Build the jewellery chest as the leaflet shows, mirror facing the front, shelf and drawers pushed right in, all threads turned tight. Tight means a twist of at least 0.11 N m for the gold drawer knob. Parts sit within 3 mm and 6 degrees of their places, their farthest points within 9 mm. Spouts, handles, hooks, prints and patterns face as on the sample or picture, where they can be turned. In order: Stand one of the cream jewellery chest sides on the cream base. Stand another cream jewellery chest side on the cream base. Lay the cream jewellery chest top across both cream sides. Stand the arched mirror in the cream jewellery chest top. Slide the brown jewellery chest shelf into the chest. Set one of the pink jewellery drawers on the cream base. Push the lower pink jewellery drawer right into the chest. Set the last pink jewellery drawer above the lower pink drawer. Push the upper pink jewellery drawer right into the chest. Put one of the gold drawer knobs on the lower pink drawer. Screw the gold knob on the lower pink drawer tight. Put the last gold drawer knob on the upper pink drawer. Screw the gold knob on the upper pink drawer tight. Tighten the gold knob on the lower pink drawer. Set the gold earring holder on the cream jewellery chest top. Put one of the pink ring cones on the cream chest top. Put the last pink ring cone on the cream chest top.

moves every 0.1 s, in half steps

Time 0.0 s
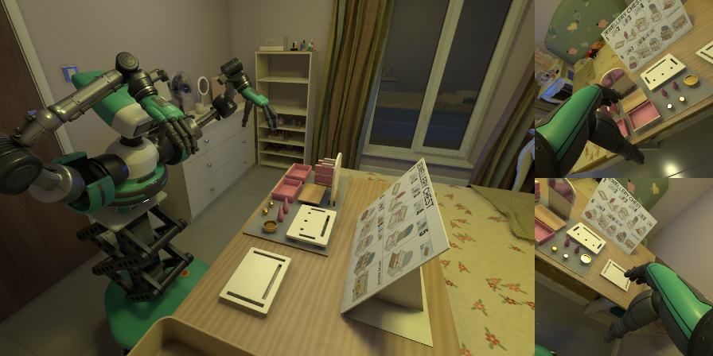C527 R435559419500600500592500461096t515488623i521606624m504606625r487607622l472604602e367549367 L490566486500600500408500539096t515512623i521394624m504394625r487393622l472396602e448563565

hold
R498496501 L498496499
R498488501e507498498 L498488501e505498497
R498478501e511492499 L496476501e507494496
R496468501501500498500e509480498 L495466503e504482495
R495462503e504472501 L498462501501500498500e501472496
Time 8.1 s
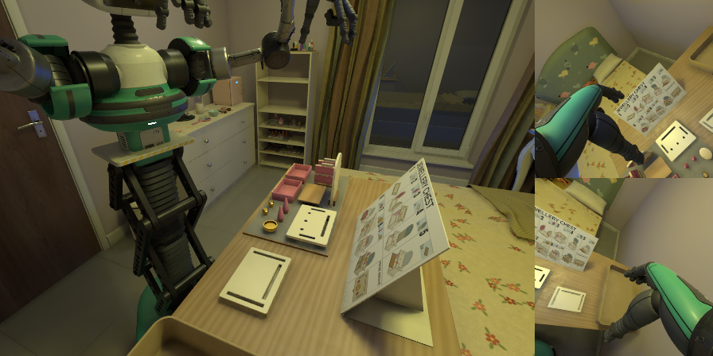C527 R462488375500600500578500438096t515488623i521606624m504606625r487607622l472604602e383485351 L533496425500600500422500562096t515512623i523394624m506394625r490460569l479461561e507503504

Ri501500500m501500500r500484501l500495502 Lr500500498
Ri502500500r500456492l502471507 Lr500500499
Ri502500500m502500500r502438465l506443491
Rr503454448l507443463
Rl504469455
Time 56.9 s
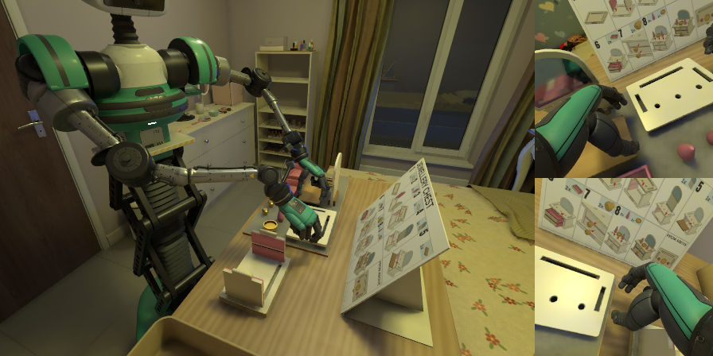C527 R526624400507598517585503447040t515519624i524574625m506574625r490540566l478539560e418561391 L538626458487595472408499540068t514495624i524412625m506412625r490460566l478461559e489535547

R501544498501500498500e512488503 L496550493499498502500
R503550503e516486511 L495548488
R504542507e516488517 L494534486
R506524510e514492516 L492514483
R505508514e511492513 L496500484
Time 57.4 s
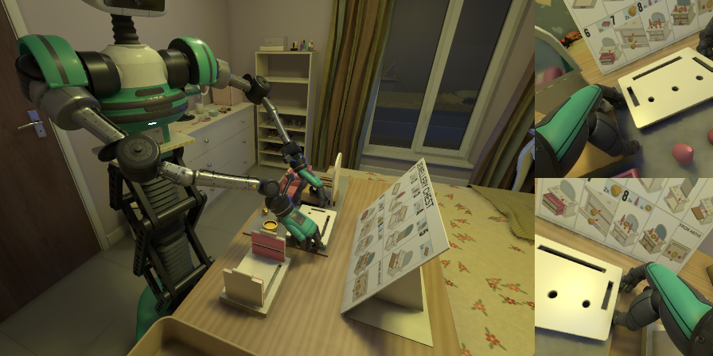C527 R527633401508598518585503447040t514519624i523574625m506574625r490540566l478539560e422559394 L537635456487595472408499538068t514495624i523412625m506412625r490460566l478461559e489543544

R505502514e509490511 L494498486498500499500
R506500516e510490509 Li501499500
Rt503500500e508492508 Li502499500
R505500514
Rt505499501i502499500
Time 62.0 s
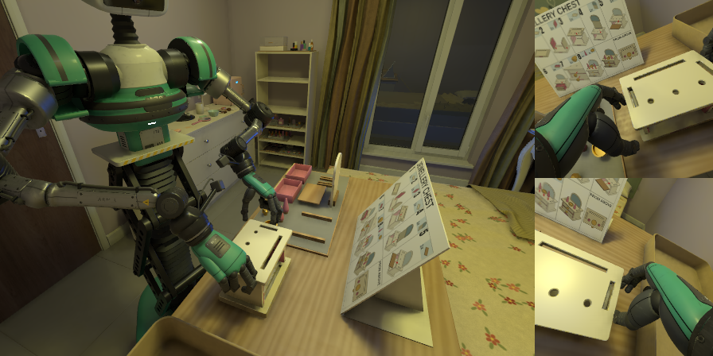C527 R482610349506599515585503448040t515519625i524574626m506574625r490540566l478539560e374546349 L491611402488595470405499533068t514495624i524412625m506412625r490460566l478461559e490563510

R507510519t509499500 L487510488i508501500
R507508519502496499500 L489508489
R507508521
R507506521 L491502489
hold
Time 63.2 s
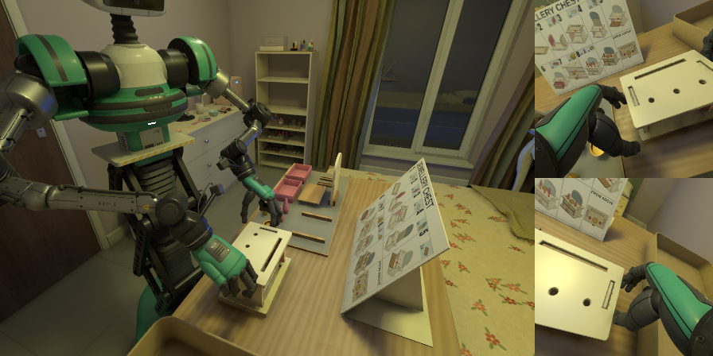C527 R481613348506599516586503449042t516519624i524575624m506576625r490540566l478539560e374547349 L491614403488594469405499532071t515497624i527411625m506410625r490460566l478461559e490564511

R497498489t508496500 L506494514i504498500
R496494484 L509488513500502500500
R495482488t503498500i499500500 L509476505500500500500i499499500
R497470497502502499500t500499501i498499500 L506462493498498501500i495500500e512486495
R503462511510502494500t493501501 L505460474495498505500i494500500
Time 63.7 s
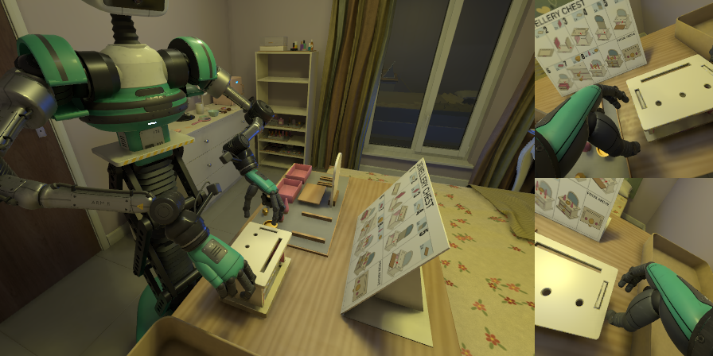C527 R481610346507598516586503449047t523515624i525577625m506576625r490540566l478539560e373546349 L493609405488594469405498532072t515497624i528409625m506410625r490460566l478461559e491562512

R510464525519502491500t493502500 L509468459492498506500
R513478537526502488500t494502500e495496496 L512486447492498506500
R514494541528502487500 L513498445492496508500
R513504535524502490500 L510504455492496506500
R510506525517502492500 L508504469493498504500
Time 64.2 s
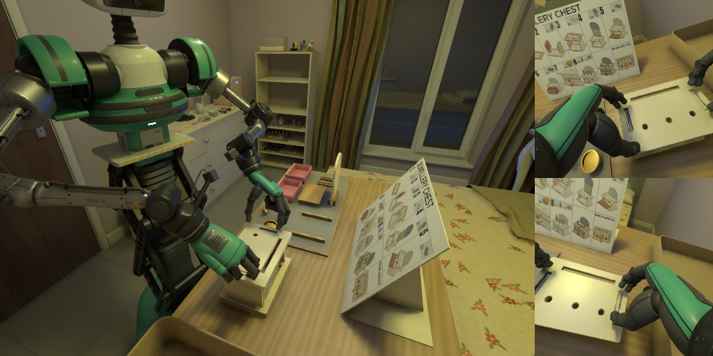C527 R484605355516592535585505448044t516517625i524576625m506576625r490540566l478539560e371546348 L495605392483591462405495530073t515497624i524409625m506410625r490460566l478461559e491563504

R505504514509502496500
L501500496
hold
hold
R498508499 L498508499
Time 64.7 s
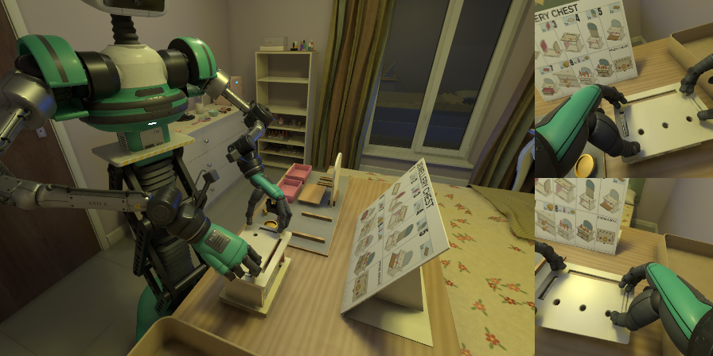C527 R485605357518590539585506447044t516517625i524576625m506576625r490540566l478539560e371546349 L496606390483590461405495530073t515497624i524409625m506410625r490460566l478461559e491564503

R496514499 L496518499
R496522501 L496524499
R498522501 L498528501
R497524503 L499524502
R498528506 L501528504502502501500
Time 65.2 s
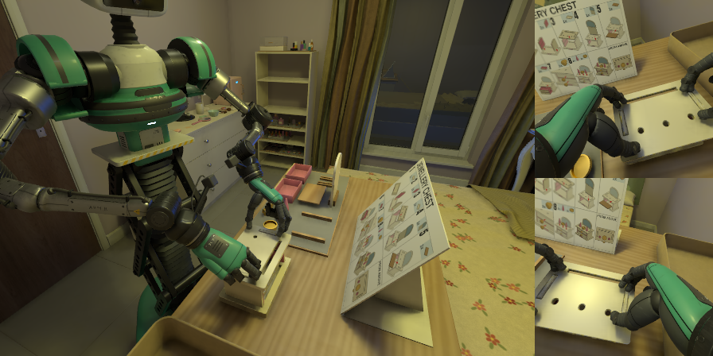C527 R484608356520590538585504447044t516517625i524576625m507577624r490540566l478539560e371548349 L495609390484590459405497530072t515497624i524409625m508410624r490460566l478461559e490565502

R498534508 L501532504
R499538510m499500502 L503536505m498499502
R499538510505500505500m499500504 L503538505m497499503e499500502
R497540510 Lm497498504
L501536504
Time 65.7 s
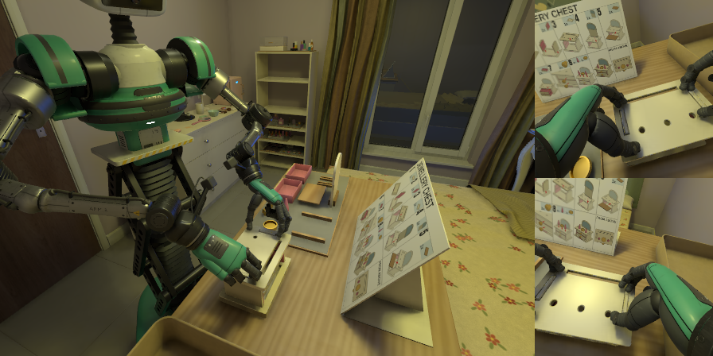C527 R485609356522590536584501446043t516517625i524576625m507575622r490540566l478539560e371549350 L495610391486590458405500531072t515497624i524409625m510411623r490460566l478461559e490565503

R497540512m499502505 Lm496497505
Rm499503506 Lm495497505
Lm493497505
Rm498505506 L501538502m494496504
Rm498505506 L503540503m494496504
R497546512m498505506 L503544503m493496504
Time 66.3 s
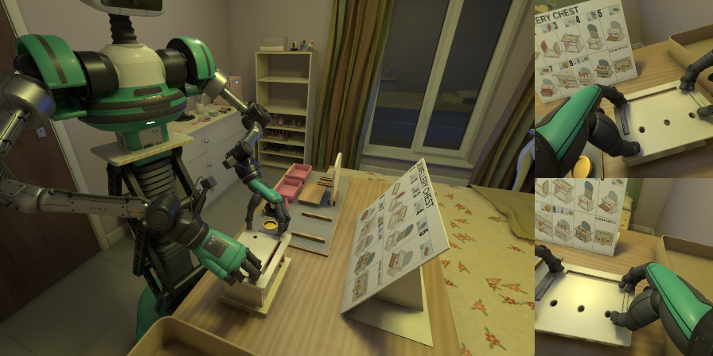C527 R485608356523590536584500446043t516517625i524576625m506574624r490540566l478539560e371549350 L495610391487590458405501531072t515497624i524409625m509411625r490460566l478461559e490565504

R497550512m499506506 L503546503
R497554512 L503550503m492496504
R497558512m499508506 L503554503m492495504
Lm491495504
R496560514m498509506 L503556503
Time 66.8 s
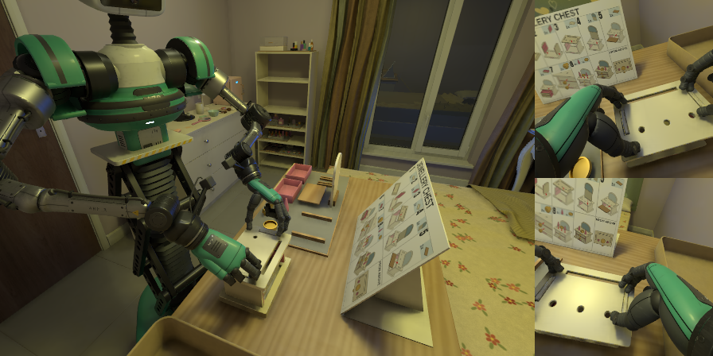C527 R485609356524590535584499446043t516517625i524576625m507574625r490540566l478539560e371549350 L495610391488590457405502531072t515497624i524409625m508410625r490460566l478461559e489565504

Rm498510506 Lm490495503
Rm498511506
Lm490495503
Rm497511506 Lm490495504
hold
Rm497512506 Lm490496504
R499558512 L507554506t500500501
R499554512509498513500 L507552506511498513500m489496504
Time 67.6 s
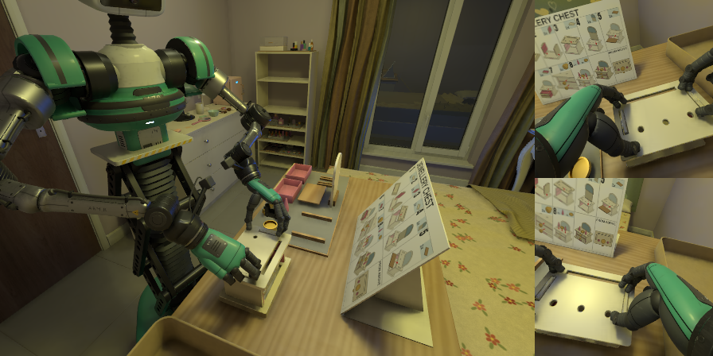C527 R485609356524590535584498446043t516517625i524576625m506574625r490540566l478539560e371549350 L495610391488589457405503531072t515496624i524409625m507409625r490460566l478461559e489565504

R499550512507498512500m497512505 L507546506509498513500
R501544513508498510500m498513505 L508542508507498512500
R501536511506498510500 L509536511508498510500t500499500i499503500m498501501
R503530511506498508500 L509532511508498510500t501491500i499506500m500506499r500500497l501500498
R503526511 L510526509506498508500t501483499i499509500m500510498
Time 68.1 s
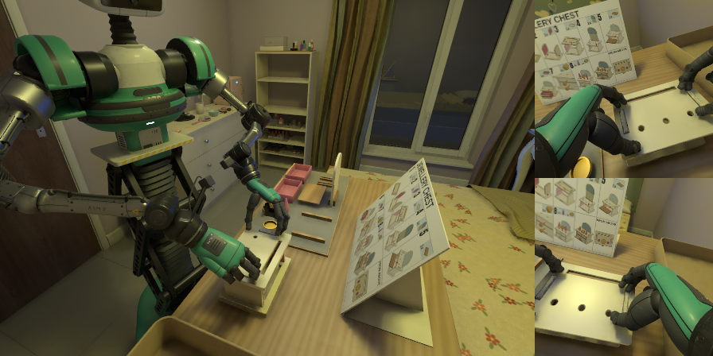C527 R485608357525591534584497446044t516517625i524576625m506576625r490540566l478539560e370549350 L495610391489590457405504532072t516496625i524411625m507409626r490460566l478461559e489565505

R503524511505500505500 L508522508t499481499i500508500m498511499r500500497l501500497
R504522509m499513505 L505518505t498488499i500502500m498507500r500500497
Rm500513504 L503518505503498505500t497499500i500498500m498503501r500500497l501500498
Lt498506500i500495500m497501501r500500497l500500498
Rm500514503 Lt498509500i500495500m497500501r500500497l500500498
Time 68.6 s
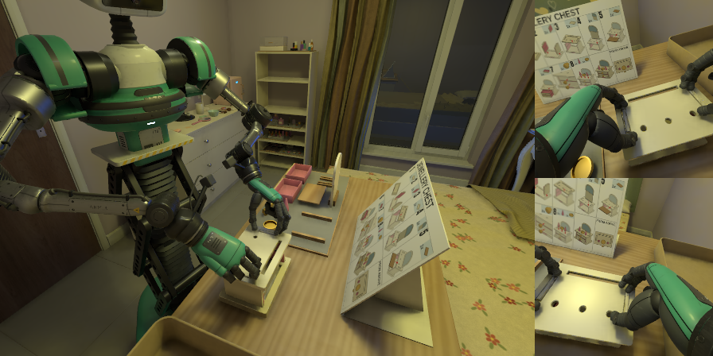C527 R485608357525591534584497446044t516517625i524576625m505575626r490540566l478539560e370549350 L495610392488589457405502532053t517482624i523416625m509412624r490460561l479461555e489565506

Rm501514503 Lt498510500r500499498l500499498
Rm501514503 Lt498508500i500497500m498500501l500499499
Lt499507500m498499501r499499501l500499501
Rm502514503 Lt499506500r499500502l500500502
R506522510 Li500499500r500500503l500500503
